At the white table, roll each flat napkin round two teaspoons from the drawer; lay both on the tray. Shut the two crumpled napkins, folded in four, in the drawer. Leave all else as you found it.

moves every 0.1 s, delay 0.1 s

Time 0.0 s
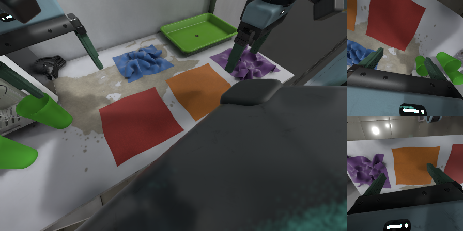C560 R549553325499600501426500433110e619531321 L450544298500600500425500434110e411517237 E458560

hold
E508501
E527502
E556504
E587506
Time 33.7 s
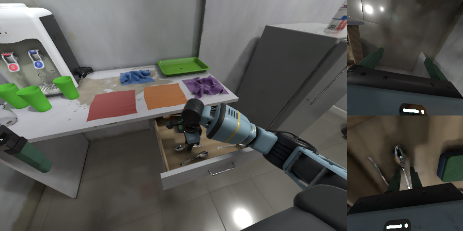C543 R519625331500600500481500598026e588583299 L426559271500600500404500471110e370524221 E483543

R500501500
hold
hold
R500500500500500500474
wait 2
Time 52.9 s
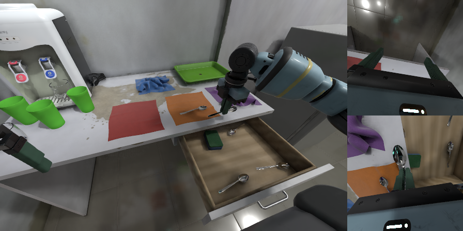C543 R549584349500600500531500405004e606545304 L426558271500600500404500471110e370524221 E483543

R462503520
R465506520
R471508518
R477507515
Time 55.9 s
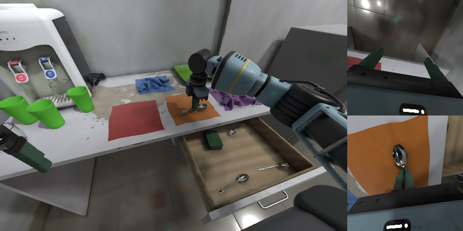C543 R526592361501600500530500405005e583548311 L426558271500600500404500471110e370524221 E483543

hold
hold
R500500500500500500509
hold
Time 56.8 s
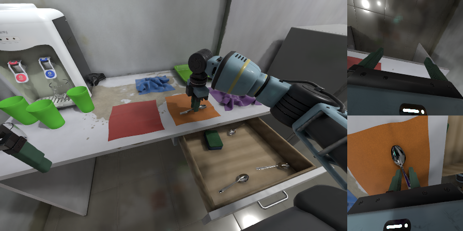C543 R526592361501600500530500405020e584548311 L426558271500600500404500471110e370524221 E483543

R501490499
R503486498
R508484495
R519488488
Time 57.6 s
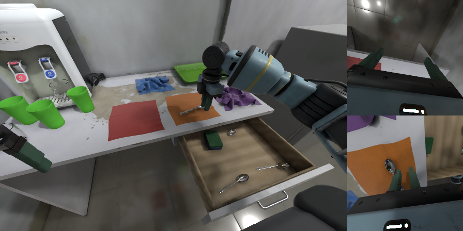C543 R540585352501600500530500405020e602548305 L426558271500600500404500471110e370524221 E483543

R539500475e542497477
R539500475
R538500474
R538501474499501501500
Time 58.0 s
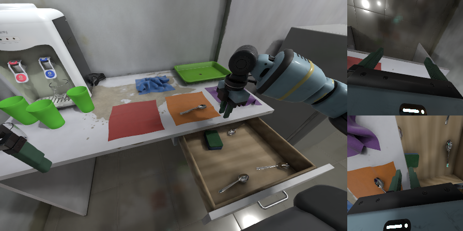C543 R558584341501600500530500405020e620546295 L426558271500600500404500471110e370524221 E483543

R538502474499503501500
R537504474500504500500
R537506473500505500500
R537506474499506500500
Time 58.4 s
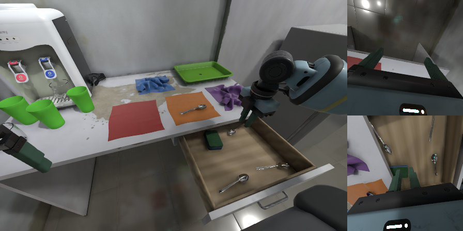C543 R574586329500600501525501403020e635544279 L426558271500600500404500471110e370524221 E483543

R537507474499506500500
R536507473500506500500
R537506473500506500500
R536507474499506500500
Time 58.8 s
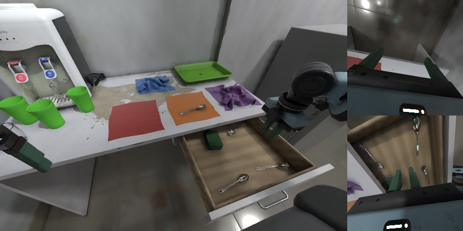C543 R591589317500600501516501401020e646538259 L426558271500600500404500471110e370524221 E483543

R534510476499505500503
R525519483500503500500e508492469
R514528490500502500500
R507531496
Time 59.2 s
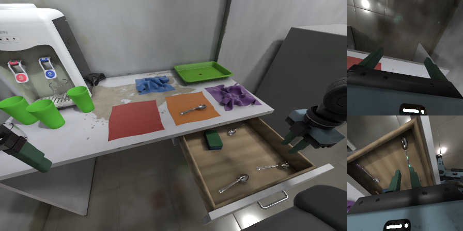C543 R604596309499600500510500400023e649534246 L426558271500600500404500471110e370524221 E483543

R505528498
R503520499
R501512500
R500506500
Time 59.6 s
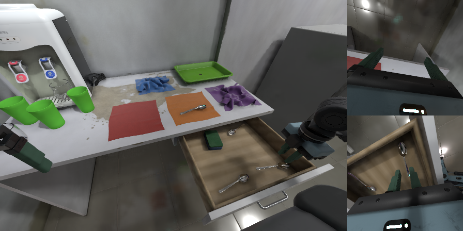C543 R605607308500600500509500400023e649534247 L426558271500600500404500471110e370524221 E483543

hold
hold
hold
R500502500
R500505500499500500500
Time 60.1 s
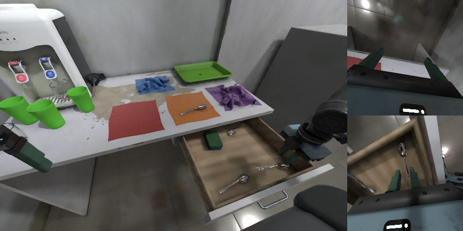C543 R605608308500600500509500400023e649534247 L426558271500600500404500471110e370524221 E483543

R500509500498500500500
R500512500497500500500
R500516499496501500500
R500519499497501499500
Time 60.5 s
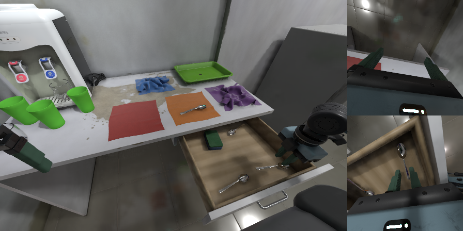C543 R605612308500600496509496400023e649536250 L426558271500600500404500471110e370524221 E483543

R500520498498500499500
R500520498
R500517498
R500514498
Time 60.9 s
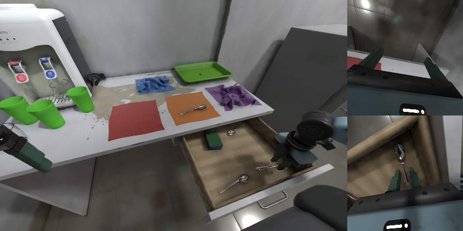C543 R605621307501600493508493401023e648538253 L426558271500600500404500471110e370524221 E483543

R501510499
R500506500
R500503500
hold
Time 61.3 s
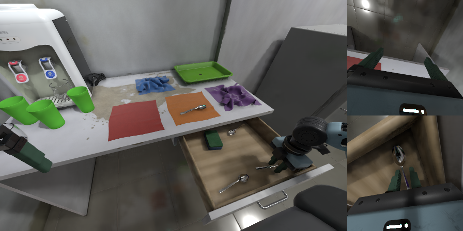C543 R605625306501600494508494401023e648538254 L426558271500600500404500471110e370524221 E483543

hold
R500500500500500500477
hold
hold
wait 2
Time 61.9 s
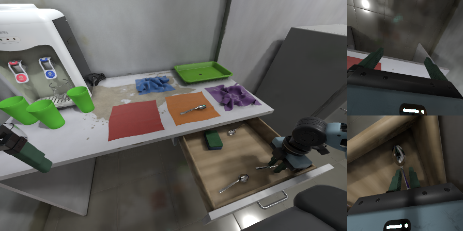C543 R606625306501600494508494401006e648538254 L426558271500600500404500471110e370524221 E483543

hold
hold
hold
R500495500
R499489500
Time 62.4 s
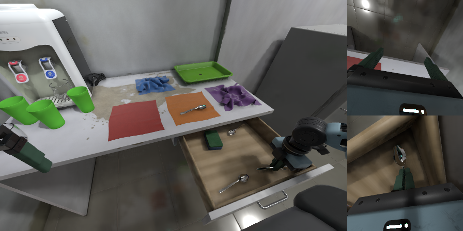C543 R606624306501600494508494401004e648538254 L426558271500600500404500471110e370524221 E483543

R498481501
R496473502
R494466502
R491462503
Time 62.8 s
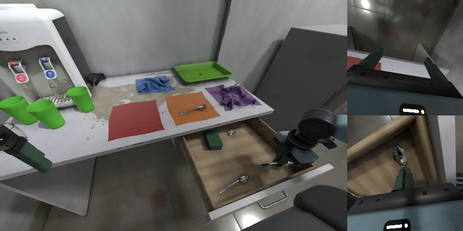C543 R604613307501600494508494401004e648536251 L426558271500600500404500471110e370524221 E483543

R482463505
R472466507
R467468508499500500500
R465469508
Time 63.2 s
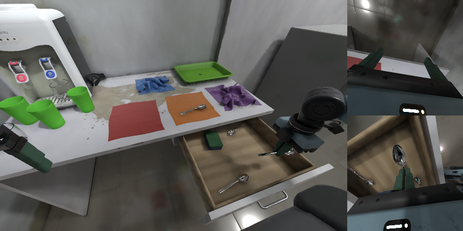C543 R593597310500600494508494401004e646538258 L426558271500600500404500471110e370524221 E483543

R464470508
R463472509
R460480510e479508539
R457489511501499500500e475506540
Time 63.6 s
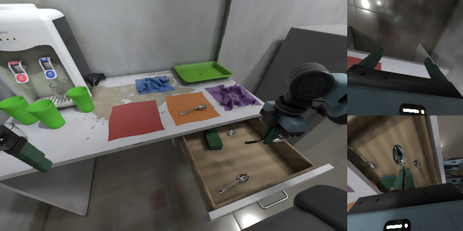C543 R576585313500600493508493401004e639543274 L426558271500600500404500471110e370524221 E483543

R455495512501497500500e471507540
R454499511501497500500e468508538
R453500512501497501500e465507536
R453500512501498501500e464506533
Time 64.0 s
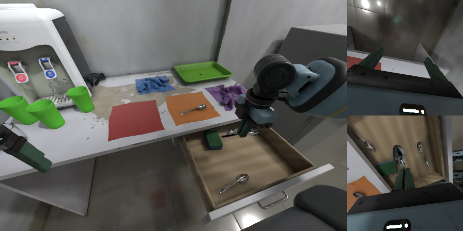C543 R556584318500600494512494401004e624546291 L426558271500600500404500471110e370524221 E483543

R453499512501498500500e461505531
R453499512501497500500e459503528
R453500512501497501500e461496524
R453500512502497501500e459491522
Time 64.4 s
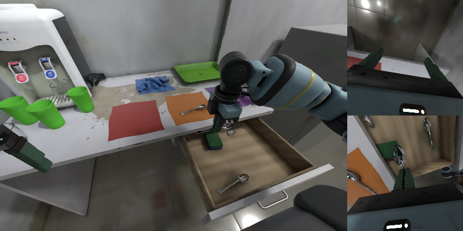C543 R535584324500600495516495401004e606546304 L426558271500600500404500471110e370524221 E483543

R454499512e458493519
R453499512501498501500e457497516
R453499512501497501500e454497514
R453499512502497500500
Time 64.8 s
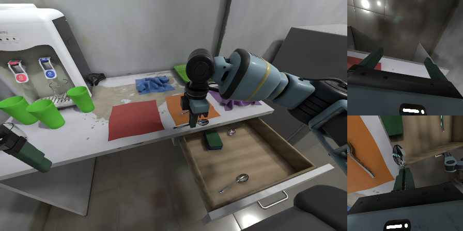C543 R514583329500600497520497402004e587544311 L426558271500600500404500471110e370524221 E483543

R453500511502497500500
R453500511501497501500
R454499512501498501500
R454499513502498500500
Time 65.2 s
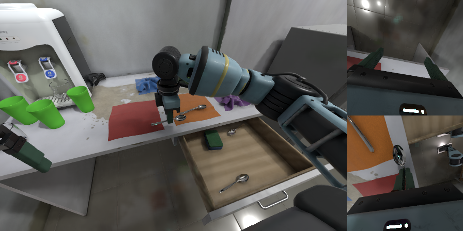C543 R493583334500600498524498403004e565543313 L426558271500600500404500471110e370524221 E483543

R454501513502498500500
R454503512501498501500e451493492
R456507512e452495488
R461509512e453497485
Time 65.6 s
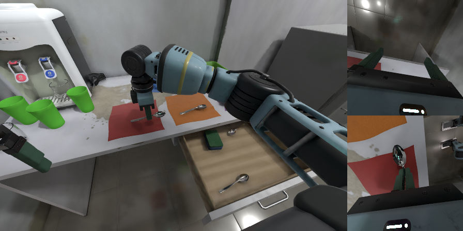C543 R473584339500600499526499404004e543540310 L426558271500600500404500471110e370524221 E483543

R471513510
R481515507
R491514504
R497511502
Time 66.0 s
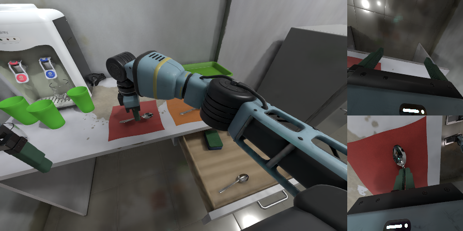C543 R463590342500600499526499404004e530542304 L426559271500600500404500471110e370524221 E483543

R499506501
R500502500
hold
hold
hold
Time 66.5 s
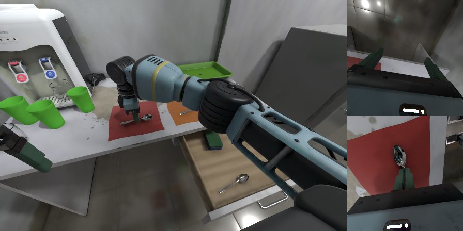C543 R463592342500600499526499404004e530543304 L426558271500600500404500471110e370524221 E483543

R500501499500499500500
R500502497501499499500
R500503498
R500503499
R500503500
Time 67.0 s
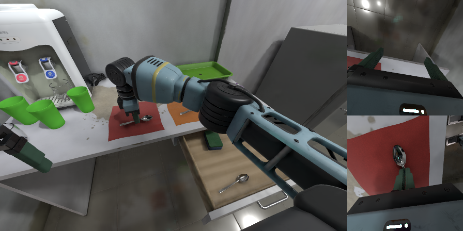C543 R463593342501600500527500404004e530543304 L426558271500600500404500471110e370524221 E483543

R500503500
R500503500
R500502500
R500502500
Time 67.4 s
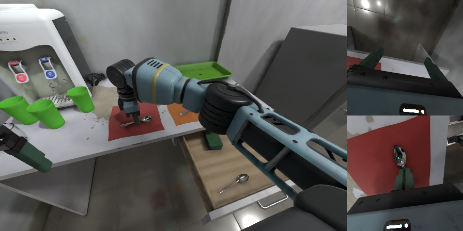C543 R463594342501600500527500404004e530544304 L426558271500600500404500471110e370524221 E483543

R500503500
R500500500
hold
hold
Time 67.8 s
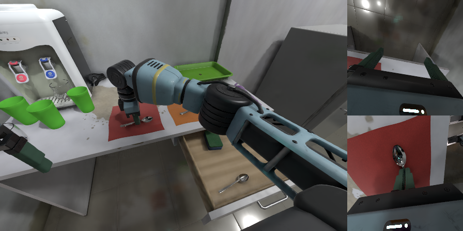C543 R463594342501600500527500404004e530544304 L426558271500600500404500471110e370524221 E483543

hold
hold
hold
R500500500500500500518
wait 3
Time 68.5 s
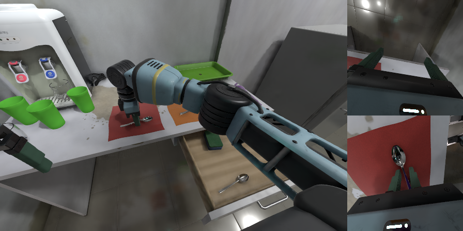C543 R463594342501600500527500404022e530544304 L426558271500600500404500471110e370524221 E483543

hold
R500497500
R500493500
R502487499
R506483497
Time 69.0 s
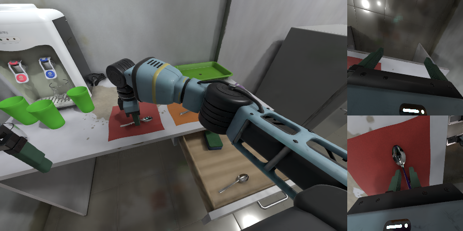C543 R463592341501600500527500404022e531543305 L426558271500600500404500471110e370524221 E483543

R515485493
R528492488
R538496484
R542498482
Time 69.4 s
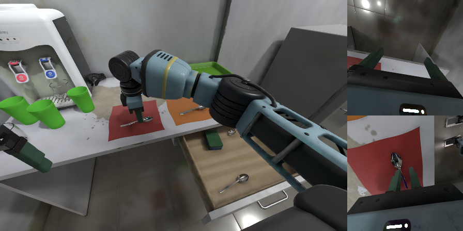C543 R472587338500600501527501404022e546543310 L426559271500600500404500471110e370524221 E483543

R542498481e549503509
R543498480499500500500
R544498480
R544498480
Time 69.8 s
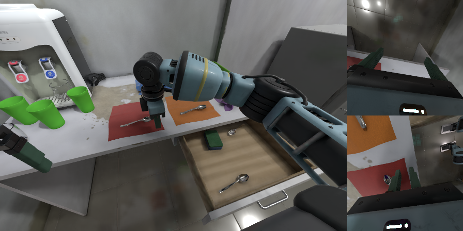C543 R491586329500600501527501404022e568545313 L426558271500600500404500471110e370524221 E483543

R543498480
R543498480
R543500479499499499500
R542503479498498499500e543501489
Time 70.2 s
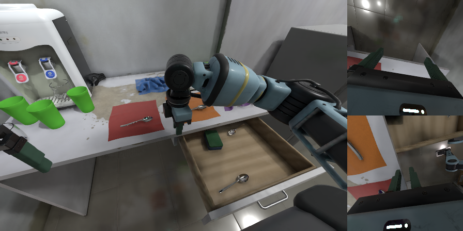C543 R510585320500600501527501404022e587547311 L426558271500600500404500471110e370524221 E483543

R542506478497497499500
R542507477497496499500
R542508476498496499500
R541507477498496499500
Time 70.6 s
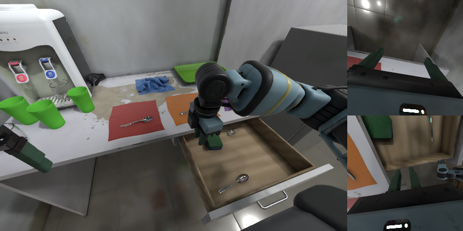C543 R529587311501600498532498405022e606548304 L426559271500600500404500471110e370524221 E483543

R541507477497496499500
R541507477497496500500
R540509477498496500500
R539510478498496499500
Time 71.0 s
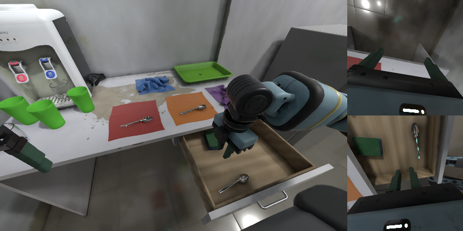C543 R547591300501600495538495408022e624548291 L426559271500600500404500471110e370524221 E483543

R530517483498497499500
R518528489
R510533494
R506530497
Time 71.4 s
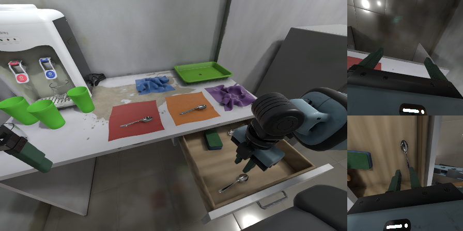C543 R558601294502600494541493409022e633549281 L426559271500600500404500471110e370524221 E483543

R504523498
R503516498
R501509499
R500503500
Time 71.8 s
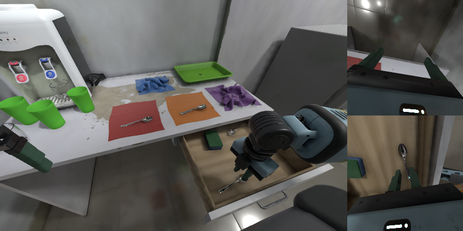C543 R560610293503600494541493409022e634551280 L426559271500600500404500471110e370524221 E483543

hold
R500500500
hold
R500502500e500497501
R500505499
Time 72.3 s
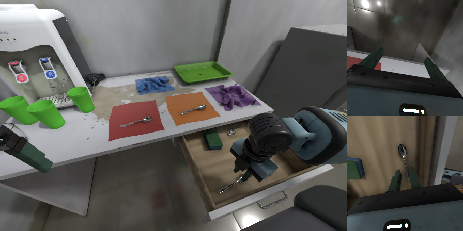C543 R560610293503600494541493409022e634551280 L426559271500600500404500471110e370524221 E483543

R500509498
R499514497
R499517496500501500500
R500519497
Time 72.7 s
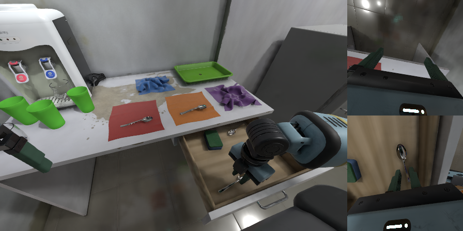C543 R560616292503600494540493409022e633553280 L426558271500600500404500471110e370524221 E483543

R501519497
R500518498
R500515499
R500511498
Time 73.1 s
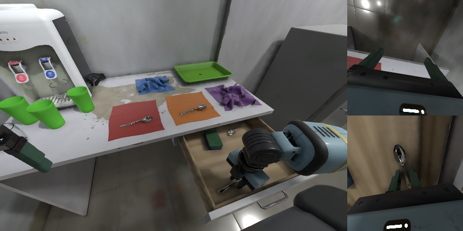C543 R560624291503600494540493409022e633556280 L426558271500600500404500471110e370524221 E483543

R501505499
R500502500
hold
R500500500
